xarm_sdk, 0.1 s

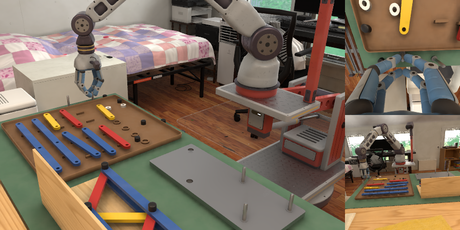R 860 -344 42, 0 0 -100, 100 -1 0, 4, tips 18 -9 147, 18 11 147, -18 6 146, -18 -7 146. Base. Camera 1381 802 508, -57 -71 -42, -78 62 1
arm.set_servo_cartesian([859.6, -343.5, 41.9, 180.0, -0.1, 89.5])
arm.set_gripper_position(27)
arm.move_thumb(18.4, -9.4, 146.6)
arm.move_index(18.4, 10.6, 147.0)
arm.move_middle(-18.4, 6.3, 145.9)
arm.move_ring(-18.4, -6.5, 145.9)
base.move(0.0, 0.0, 0.0)

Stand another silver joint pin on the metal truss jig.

arm.set_servo_cartesian([859.7, -343.5, 50.9, 180.0, -0.1, 89.5])
arm.set_gripper_position(0)
arm.move_thumb(18.4, -0.4, 142.6)
arm.move_index(18.4, -3.4, 141.0)
arm.move_middle(-18.4, -3.7, 140.9)
arm.move_ring(-18.4, 3.5, 140.9)
